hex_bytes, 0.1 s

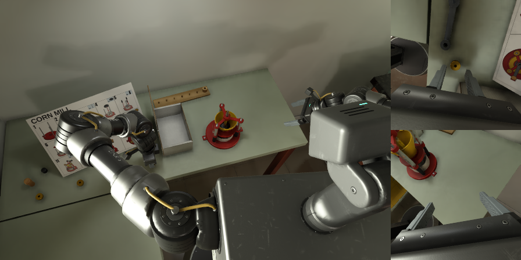R 457 992 658, -56 79 27, 44 0 90, 108. L -170 1075 461, 0 100 0, -27 0 96, 44. Base. Camera 1128, 2 87 50, 100 -2 0

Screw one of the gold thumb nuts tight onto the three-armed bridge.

80080080080080080004B800802835800800800993800800800
